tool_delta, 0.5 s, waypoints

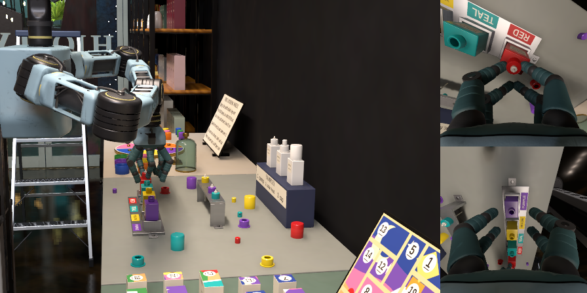R -178 373 1512, 0 100 0, -98 0 -20, 48, tips 19 -32 131, 19 32 131, -19 32 131, -19 -32 131. L -205 429 1781, 2 100 0, -55 1 84, 17, tips 19 17 131, 19 -16 131, -19 -6 128, -19 6 128. Base. Camera 523, 0 19 98, 100 -2 0

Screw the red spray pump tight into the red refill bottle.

R500500500500500500501t500499500i500500500m500500500r500500500 L505513499498498408522t500511500i500489500m500483503r500517503 B500500500
